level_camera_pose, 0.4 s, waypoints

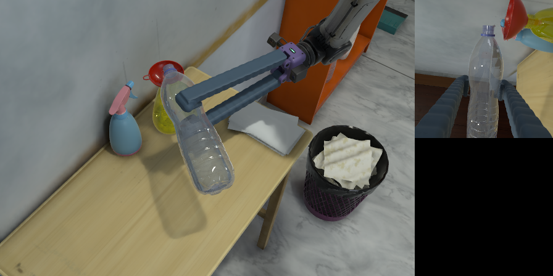R -20 801 641, -83 2 -56, 1 100 2, 73. Camera 1028, 2 81 59, 100 -3 0
R495700410417502444501600502073

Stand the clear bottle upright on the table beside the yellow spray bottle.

R496704410417508445494597523067
